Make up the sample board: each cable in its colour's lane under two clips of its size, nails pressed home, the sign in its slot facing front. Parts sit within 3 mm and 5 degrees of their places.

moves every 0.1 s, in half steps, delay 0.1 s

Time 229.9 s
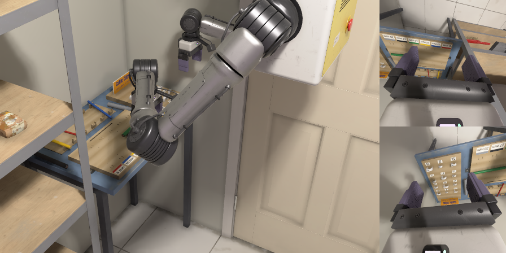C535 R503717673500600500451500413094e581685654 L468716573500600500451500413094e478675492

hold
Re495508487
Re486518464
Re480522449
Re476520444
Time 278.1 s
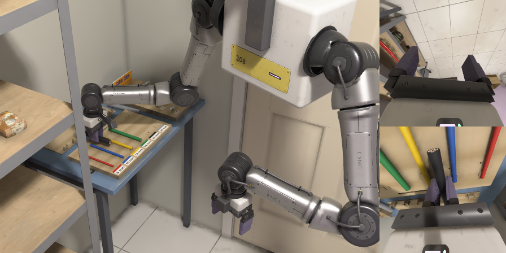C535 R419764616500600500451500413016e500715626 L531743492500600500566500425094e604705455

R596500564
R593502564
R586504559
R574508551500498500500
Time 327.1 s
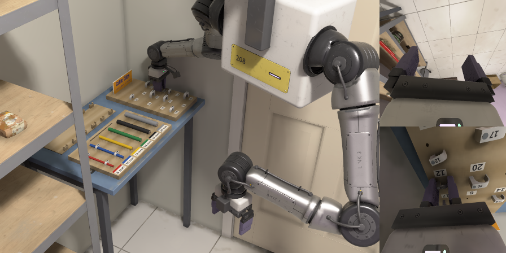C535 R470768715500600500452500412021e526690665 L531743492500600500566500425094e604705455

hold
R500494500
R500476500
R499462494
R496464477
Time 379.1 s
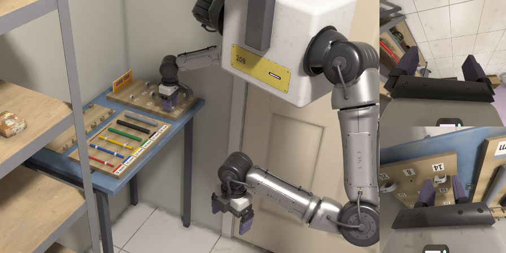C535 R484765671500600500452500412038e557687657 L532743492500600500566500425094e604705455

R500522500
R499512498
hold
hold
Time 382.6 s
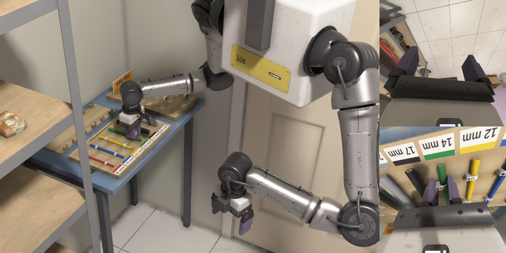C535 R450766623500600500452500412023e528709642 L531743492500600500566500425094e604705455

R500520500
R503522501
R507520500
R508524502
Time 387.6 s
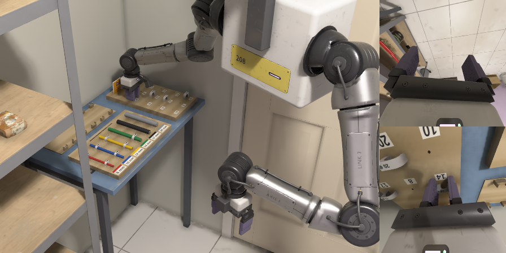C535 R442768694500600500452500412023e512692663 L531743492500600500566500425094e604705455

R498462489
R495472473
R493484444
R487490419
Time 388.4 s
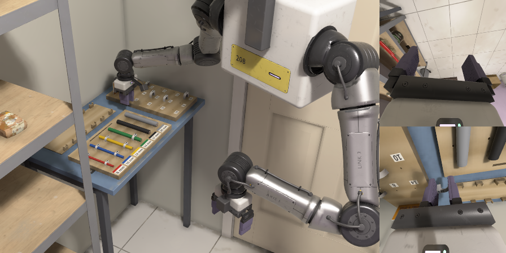C535 R439760670500600500452500412023e518695661 L531743492500600500566500425094e604705455

R485500395
R486500397
R485502400
R485504404
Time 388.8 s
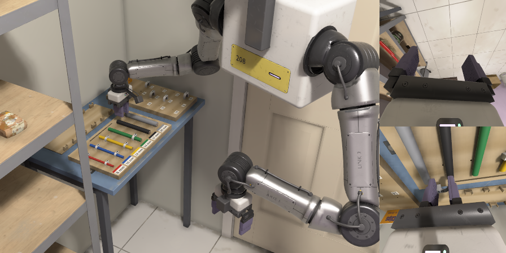C535 R436760648500600500452500412023e517700655 L531743492500600500566500425094e604705455

R487510419
R490516439
R494522466
R500522488
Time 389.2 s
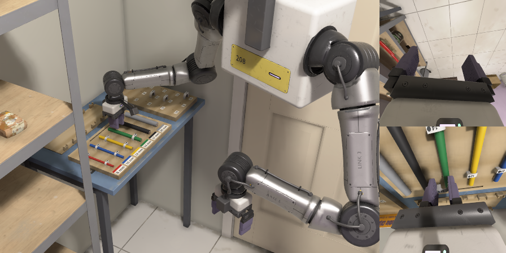C535 R433762632500600500452500412023e513705648 L531743492500600500566500425094e604705455

R500514500
hold
R500500500
hold
hold
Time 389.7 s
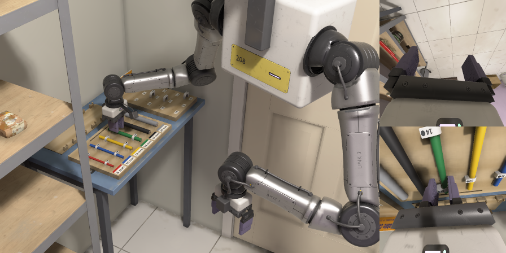C535 R433765632500600500452500412023e513706646 L531743492500600500566500425094e604705455

hold
R500502500
R502506499
R502510499
R502510499
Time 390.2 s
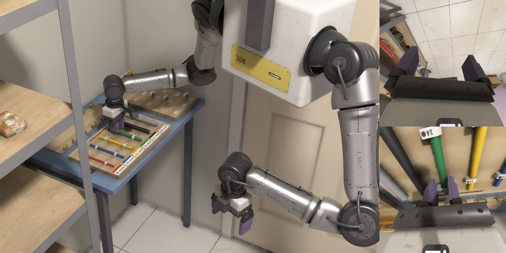C535 R433765632500600500452500412023e513707646 L531743492500600500566500425094e604705455

R500506500
hold
hold
hold
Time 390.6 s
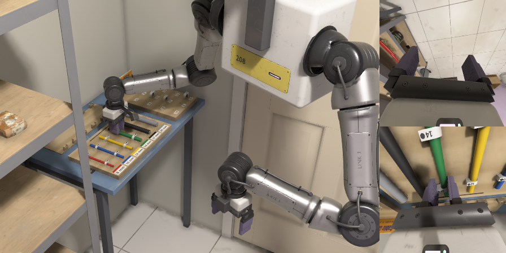C535 R433767632500600500452500412023e513707646 L531743492500600500566500425094e604705455

R500508500
R501516502
R504522500
R509522499
R512524500
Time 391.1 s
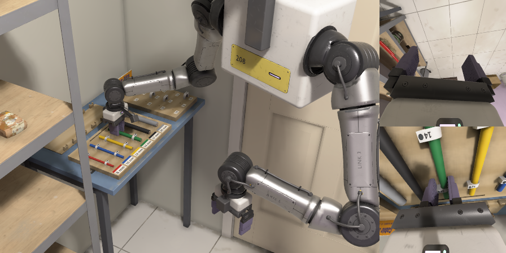C535 R433769632499600500452500412023e513707645 L531743492500600500566500425094e604705455

R513526499
R509514499
R503502501
R503498501
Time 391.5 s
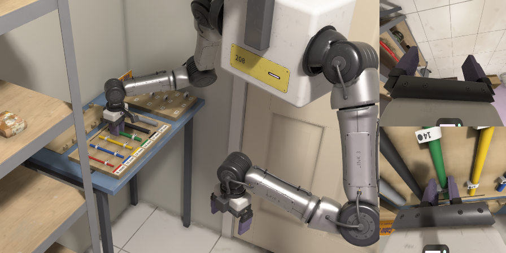C535 R433769632498600500452499412023e514707645 L531744492500600500566500425094e604705455

hold
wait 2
R500500500500500500500
hold
hold
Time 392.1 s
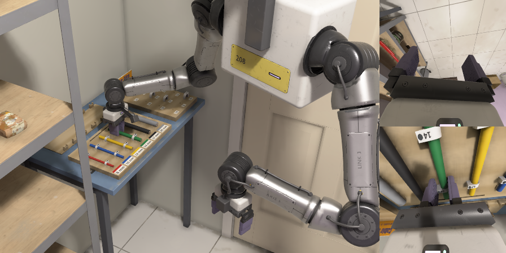C535 R433769632499600500452499412023e513707645 L531743492500600500566500425094e604705455

hold
R500500500500500500514
hold
hold
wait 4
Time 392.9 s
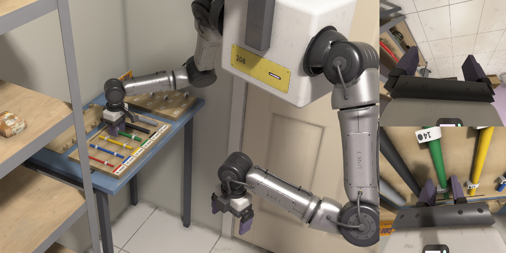C535 R433769632499600500452499412037e513707645 L531743492500600500566500425094e604705455

R503490501501500497500
R504476502501502497504
R511468515
R522470533500500500500
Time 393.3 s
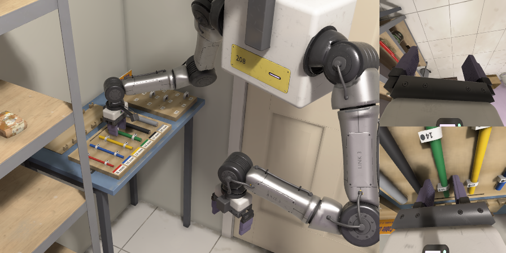C535 R433766632500600500452500412041e513707646 L531743492500600500566500425094e604705455

R541480557
R555490577
R563496588
R565498591
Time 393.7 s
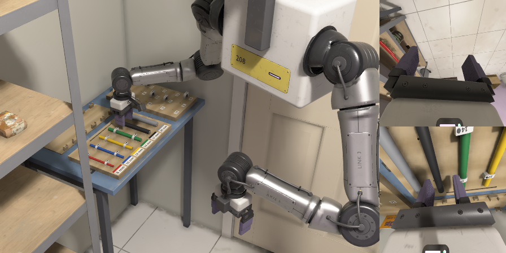C535 R441762643500600500452500412041e521703652 L531743492500600500566500425094e604705455

R565500591
R565502591
R565500591
R565500591
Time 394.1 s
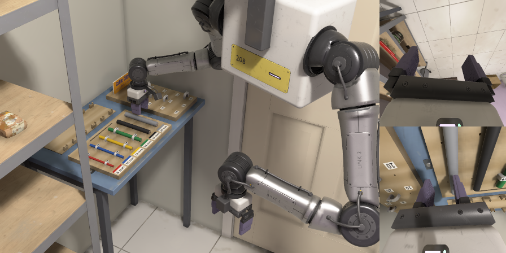C535 R455762662500600500452500412041e534695659 L531743492500600500566500425094e604705455

R564500590
R564500590
R559500581
R550502570
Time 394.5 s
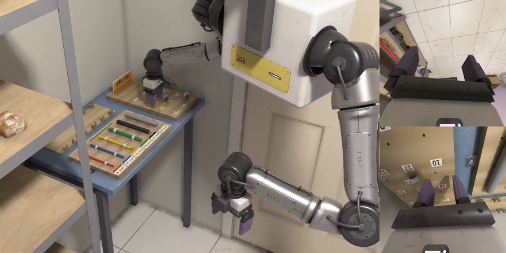C535 R469762682500600500452500412041e544688663 L531743492500600500566500425094e604705455

R533512548
R518524527
R505532509
R501530502
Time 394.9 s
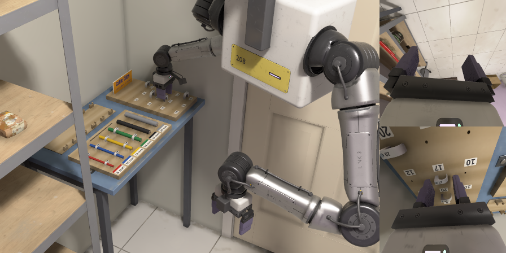C535 R477764693500600500452500412041e546685664 L531743492500600500566500425094e604705455

R500520500
hold
hold
hold
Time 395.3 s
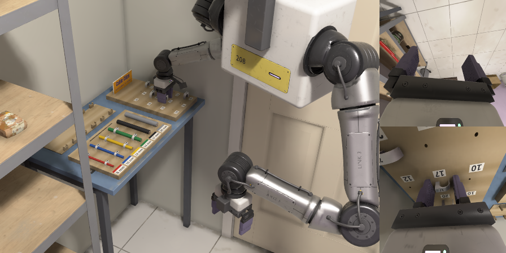C535 R477768693500600500452500412041e545687663 L531743492500600500566500425094e604705455

R500500500500500500460
hold
hold
hold
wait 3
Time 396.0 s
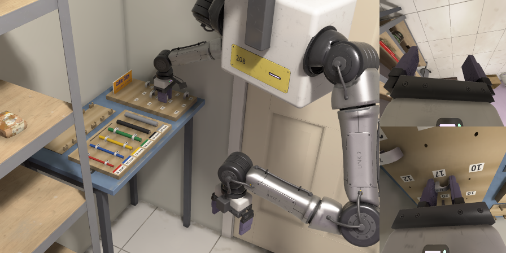C535 R477768693500600500452500412027e545687663 L531743492500600500566500425094e604705455

hold
R500492500
R500474500
R499462494
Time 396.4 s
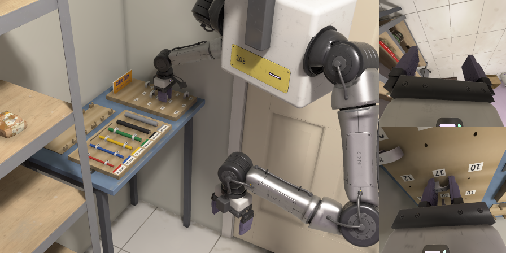C535 R477767693500600500452500412026e545687663 L531743492500600500566500425094e604705455

R491464477
R484476454
R473486423
R467494401
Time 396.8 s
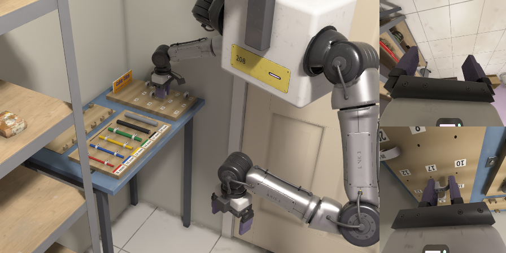C535 R474760686500600500452500412026e548685664 L531743492500600500566500425094e604705455

R463498394
R462500392
R462500392
R464500391
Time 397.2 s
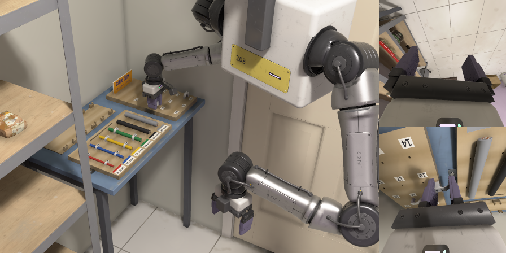C535 R467760664500600500452500412026e546691659 L531743492500600500566500425094e604705455

R464502391
R465504397
R470510413
R477516437
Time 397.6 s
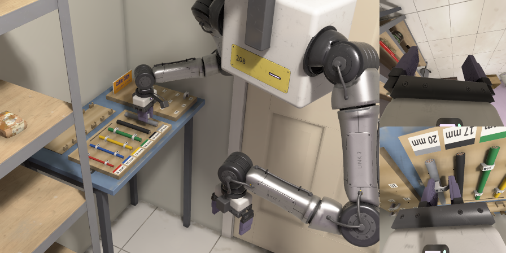C535 R459760641500600500452500412026e540699653 L531743492500600500566500425094e604705455

R488524468
R497524490
R502514499
hold
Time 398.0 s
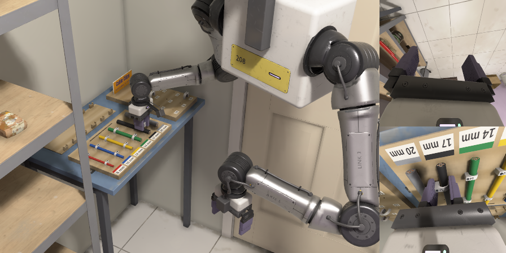C535 R457765635500600500452500412026e536703648 L531743492500600500566500425094e604705455

R500500500
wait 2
R498502501
R498504501
R500510500
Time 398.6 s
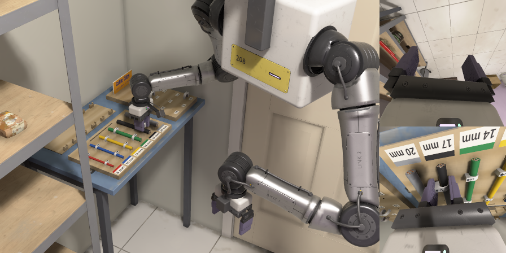C535 R457765635500600500452500412026e536703648 L531743492500600500566500425094e604705455

R500514500
R500516500
R500516500
R504518500
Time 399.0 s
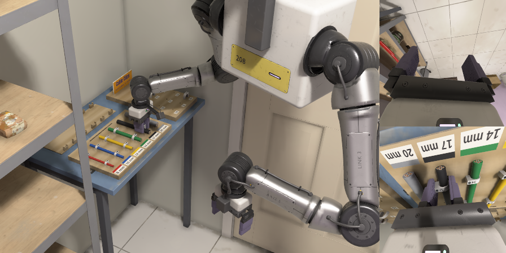C535 R457768635500600500452500412026e536704648 L531743492500600500566500425094e604705455

R507520500
R509524499
hold
R505512501
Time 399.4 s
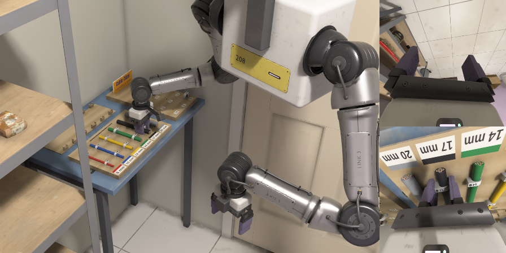C535 R457769635499600500452499412026e536704647 L531743492500600500566500425094e604705455

R501502502
R501498502
hold
hold
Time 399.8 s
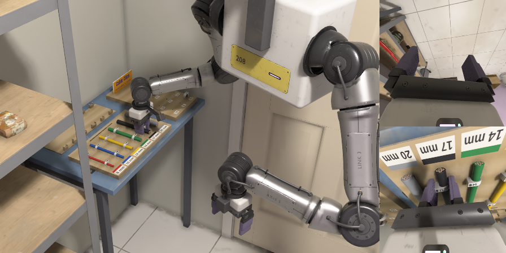C535 R457769635499600499452499412026e536704647 L531744492500600500566500425094e604706455

hold
R501498502502500499514
hold
hold
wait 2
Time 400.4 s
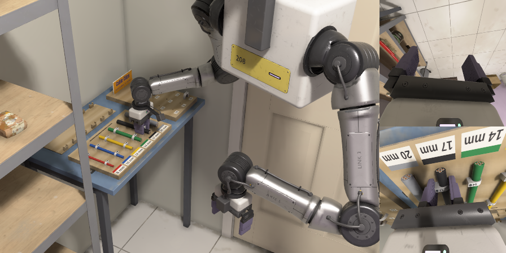C535 R457769635499600500452499412031e536704647 L531743492500600500566500425094e604705455

hold
R499498498
R499490498
R500480500
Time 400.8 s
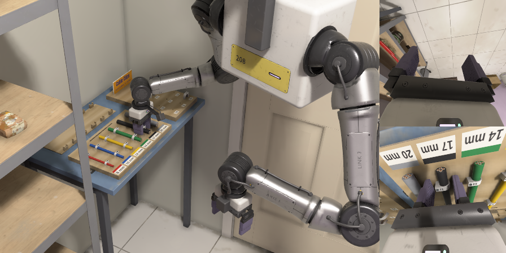C535 R457768635500600500452500412040e536704647 L531743492500600500566500425094e604705455

R500470507
R500468516
R500478539
R501490564
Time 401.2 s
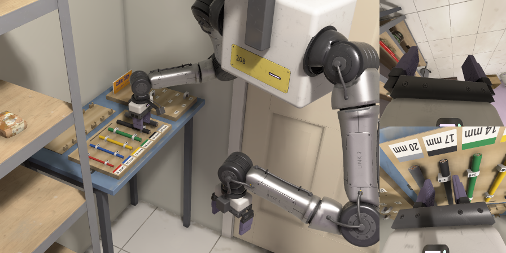C535 R457762638500600500452500412040e537702649 L531743492500600500566500425094e604705455

R501496588
R500498602
R500500607
R500500607
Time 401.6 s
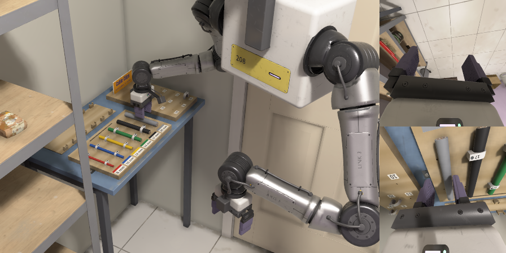C535 R457762657500600500452500412040e537697656 L531743492500600500566500425094e604705455

R500500607
R500500607
R500500607
R500500607
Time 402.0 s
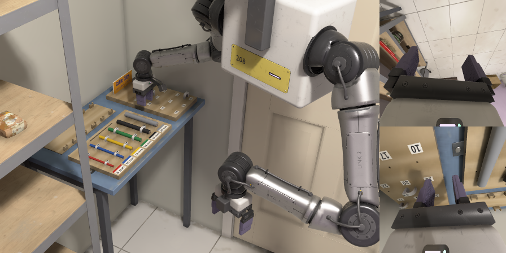C535 R457762679500600500452500412040e534691663 L531743492500600500566500425094e604705455

R500498607
R500498607
R500500607
R500500602
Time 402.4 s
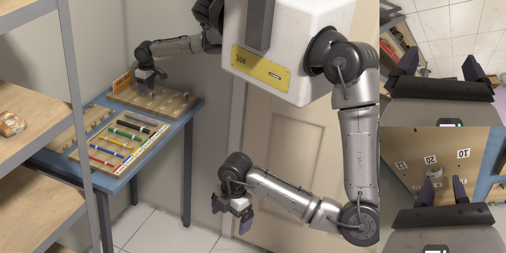C535 R457762702500600500452500412040e527686668 L531743492500600500566500425094e604705455

R499500589
R499502570
R500516544
R502528522
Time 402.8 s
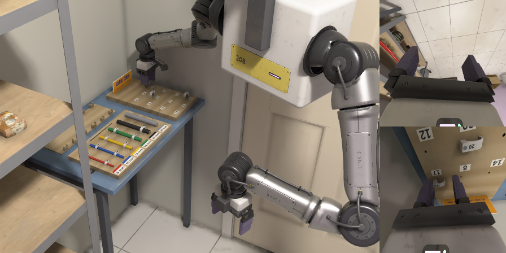C535 R457762720499600500452500412040e516683671 L531743492500600500566500425094e604705455

R500532507
R500528500
R499516498
hold
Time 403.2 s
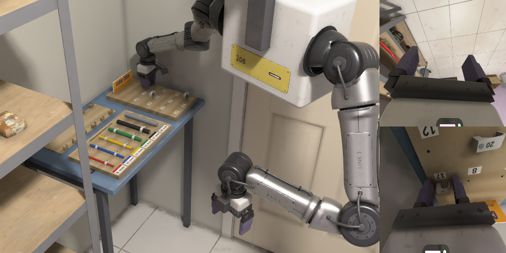C535 R457768721499600500452500412040e509684670 L531743492500600500566500425094e604705455

hold
R500500500499500498500
hold
hold
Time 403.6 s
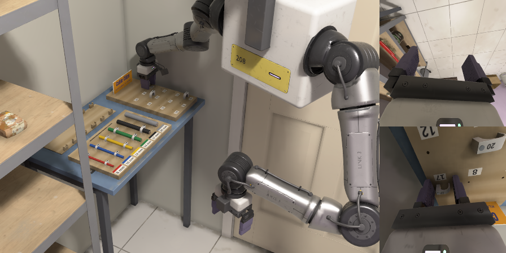C535 R457768721500600500452500412040e508685669 L531743492500600500566500425094e604705455

R501500502500500500460
hold
R500500500
hold
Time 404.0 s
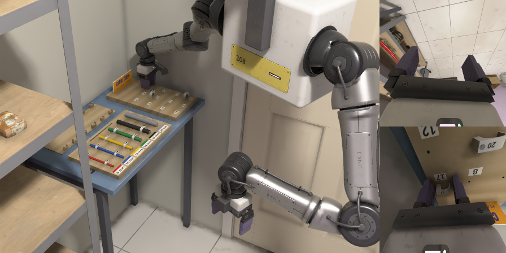C535 R457768721500600500452500412038e508684669 L531743492500600500566500425094e604705455

hold
hold
R500498500
R500482500
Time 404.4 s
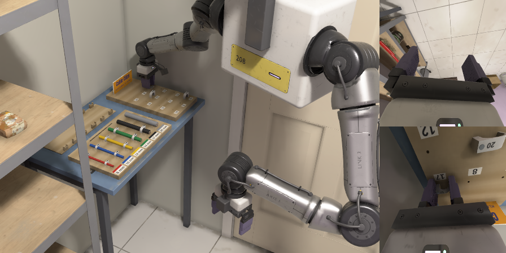C535 R457768721500600500452500412026e508684669 L531743492500600500566500425094e604705455

R501464497
R499464487
R493472469
R485484439
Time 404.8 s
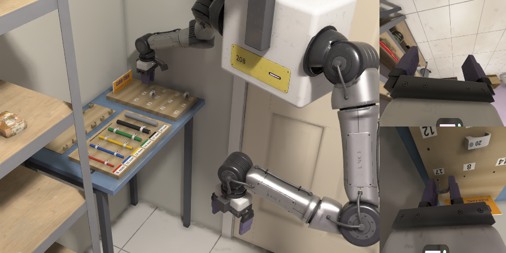C535 R457762720500600500452500412026e513683671 L531743492500600500566500425094e604705455

R480490414
R478496399
R477500393
R474502392
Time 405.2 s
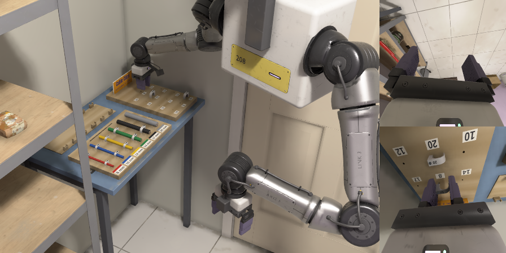C535 R453760701500600500452500412026e522685670 L532743492500600500566500425094e604705455

R477500393
R478500395
R476500396
R475502394
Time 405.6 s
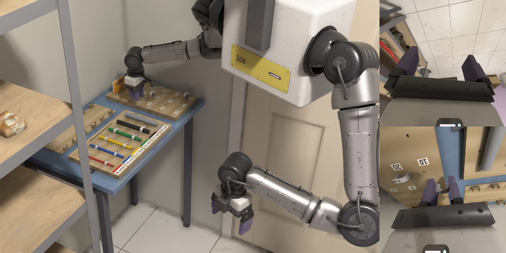C535 R448760679500600500452500412026e525690665 L532743492500600500566500425094e604705455

R475502394
R478502395500500500500e490534467
R478502399
R482508413
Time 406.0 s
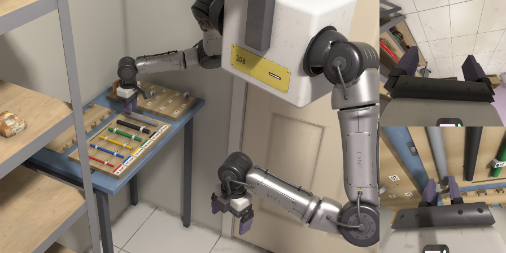C535 R443760656500600500452500412026e523696659 L531744492500600500566500425094e604706455

R485516435
R491522466
R497522488
R499514498
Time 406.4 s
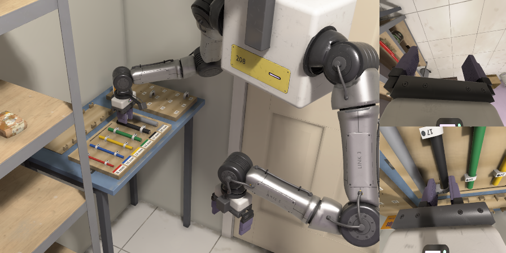C535 R440764645500600500452500412026e520701654 L531743492500600500566500425094e604706455

R500506500
hold
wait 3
R498502501
R498504501
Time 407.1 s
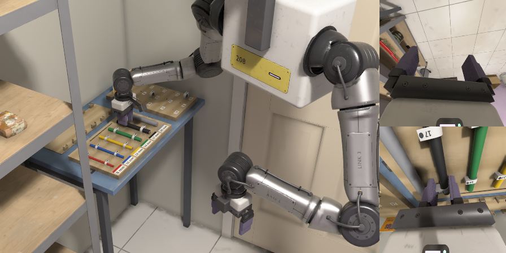C535 R440765644500600500452500412026e520702653 L531743492500600500566500425094e604706455

R498506501
R500510500
hold
hold
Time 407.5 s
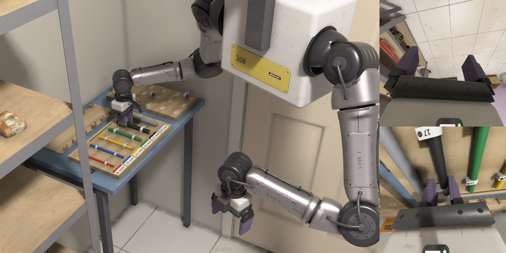C535 R440766645500600500452500412026e519702653 L531743492500600500566500425094e604706455

hold
R500508500
R501516502
R504522500
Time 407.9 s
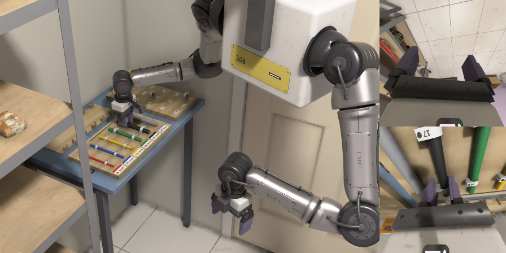C535 R440767645500600500452500412026e519702652 L531743492500600500566500425094e604706455

R509522499
R510524501
R512526500
R507514500
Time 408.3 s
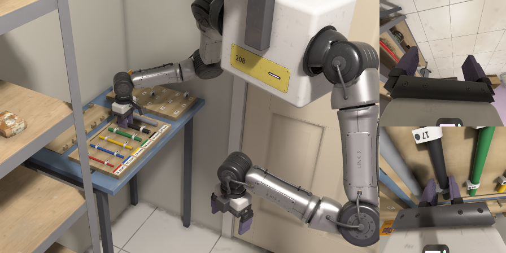C535 R440769644499600500452500412026e520703652 L531743492500600500566500425094e604705455

R501502502
R501500502
hold
hold
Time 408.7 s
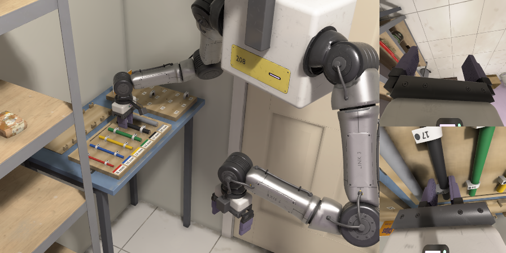C535 R440769644500600500452500412026e519703652 L532744492500600500566500425094e604706455

hold
R501498502502500499514
hold
hold
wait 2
